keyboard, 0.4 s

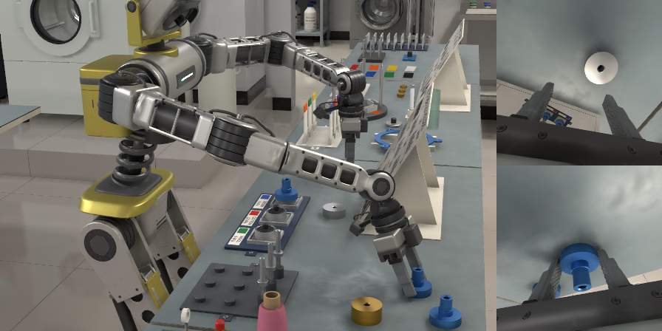R 307 729 1405, 36 91 -19, 48 0 88, 56. L 254 680 2034, 0 100 0, 7 0 100, 76. Base. Camera 1567, -1 32 95, 100 2 0

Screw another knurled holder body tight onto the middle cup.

R> a3 r16 w4 x6
